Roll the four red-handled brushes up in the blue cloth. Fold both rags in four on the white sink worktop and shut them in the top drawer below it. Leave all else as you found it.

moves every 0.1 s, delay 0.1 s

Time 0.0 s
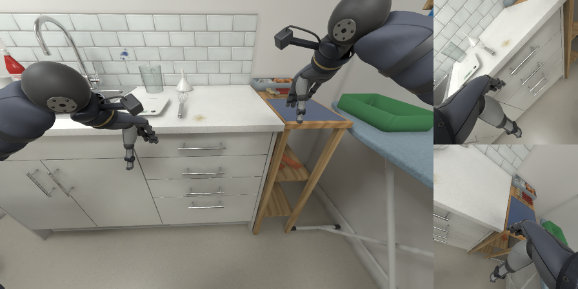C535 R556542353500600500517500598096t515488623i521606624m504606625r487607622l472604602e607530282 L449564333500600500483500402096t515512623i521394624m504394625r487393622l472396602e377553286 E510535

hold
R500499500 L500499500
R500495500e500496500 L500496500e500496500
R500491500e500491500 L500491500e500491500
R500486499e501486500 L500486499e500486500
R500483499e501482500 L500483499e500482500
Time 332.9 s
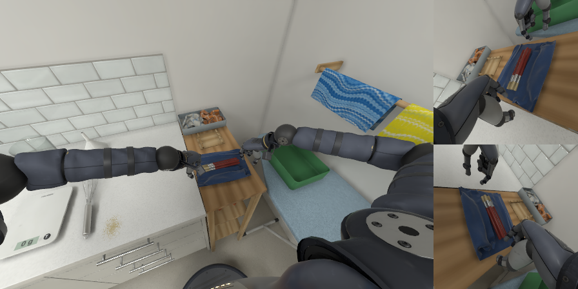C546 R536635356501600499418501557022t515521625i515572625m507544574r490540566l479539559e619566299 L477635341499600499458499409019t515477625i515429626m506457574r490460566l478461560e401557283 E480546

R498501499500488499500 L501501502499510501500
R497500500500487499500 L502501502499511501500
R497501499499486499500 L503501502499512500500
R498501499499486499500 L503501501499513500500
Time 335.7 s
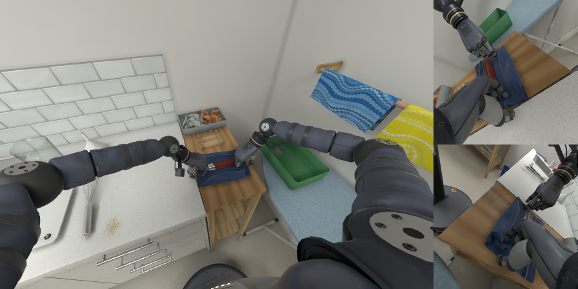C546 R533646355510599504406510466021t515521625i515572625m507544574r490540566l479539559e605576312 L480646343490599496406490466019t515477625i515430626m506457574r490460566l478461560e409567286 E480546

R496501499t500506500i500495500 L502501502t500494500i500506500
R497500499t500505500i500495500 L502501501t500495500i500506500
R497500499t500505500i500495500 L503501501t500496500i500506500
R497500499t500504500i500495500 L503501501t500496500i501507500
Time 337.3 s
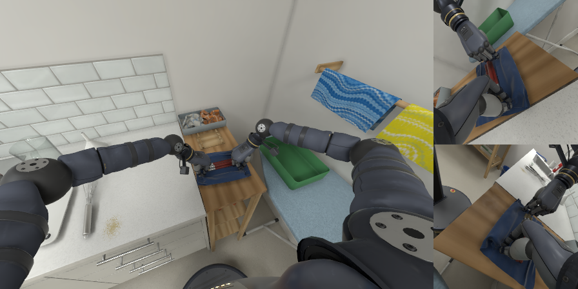C546 R529646353510599504406510466000t515541625i517553626m507544573r490540565l478539559e603577313 L483646345490599496406490466000t514459625i520447626m506457572r490460563l479461557e413567288 E480546

Rt503525489i504475489m500500497r500500497l501501497 Lm500500497r500500497l501500498
Rm500500497r500500497l501501498 Lm500500497l500500498
Rm500500497r500500497l500500498 Lm500500497r500500497l500500498
Rt503524490m500500497r500500497l500500498 Lm500500497l500500498
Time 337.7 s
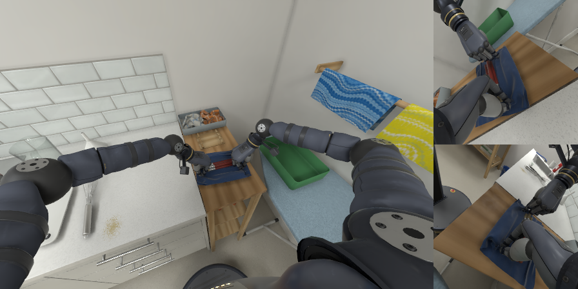C546 R529646353510599504406510466000t514541625i517552626m507544570r490540562l479540556e603577313 L483646345490599496406490466000t512459625i516447626m506456569r490460561l479461555e413567288 E480546

Rm500500497r500500497l500500498 Lm500500497r500499497l500499498
Rm500500497r500501497l500501498 Lm500500497l500499498
Rm500500497l500501498 Lm500500497l500499498
R500499500m500500497r500501498l500501498 L500499499m500499498r499499498
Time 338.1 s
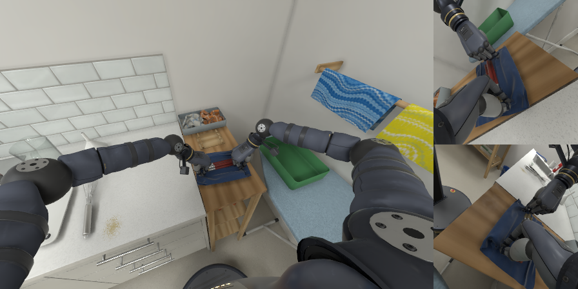C546 R529646353510599504406510466000t514541625i517552626m507544566r490541558l479540553e603577313 L483646345490599496406490466000t512459625i516447626m506456565r490459558l479460552e413567288 E480546

R500496499499500501500m500501498 L500497499500500499500l500499499
R501494499r499501499l500501499 L500494498m500499499r500499499
R502494498500500502500m500501499 L500493498501500498500r500498499
R501493498500500502500r500502499 L499493498
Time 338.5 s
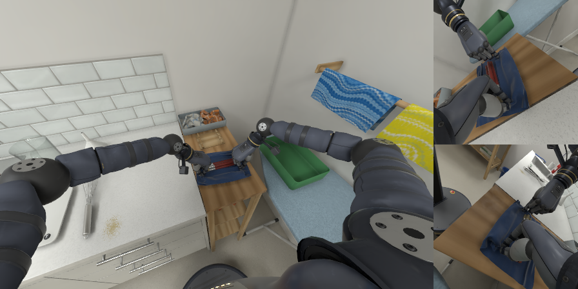C546 R529644353508600503406509466000t514541625i516552626m507545563r490542556l478542551e604576312 L483644344492600497406491466000t512459625i516447626m506455563r490458556l478459551e411566287 E480546

R501493498499500502500 L499494498
R501493499 L500493498500500498500
R502494499499500501500 L500493498
R501495499 L500495498501500498500
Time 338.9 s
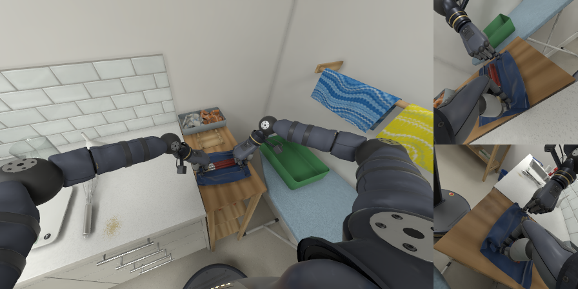C546 R530641352506600502406506466000t514541625i516552626m507545563r490543556l478542551e605575312 L483641343494600497406494466000t512459625i516447626m506455563r490457556l478458551e410566287 E480546

R500497499500500501500 L500497499
L500499499500500500500
hold
hold
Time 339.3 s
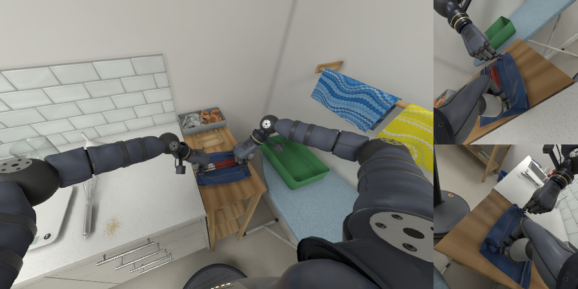C546 R530640352505600502406505466000t514541625i516552626m507545563r490543556l478542551e606575311 L483640343495600498406495466000t512459625i516447626m506455563r490457556l478458551e408565286 E480546

hold
hold
hold
hold
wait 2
